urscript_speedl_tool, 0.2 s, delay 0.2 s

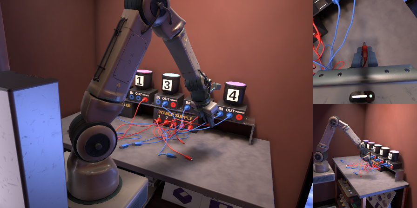R 252 358 889, 41 86 29, 58 0 -82, 12. Base. Camera 502, 2 30 95, 100 -6 0

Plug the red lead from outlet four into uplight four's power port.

speedl(in_tool([0.060, 0.036, 0.037, 0.10, 0.00, -0.17]), a=5)
rq_move(255)
set_base([0.000, 0.000, 0.00])
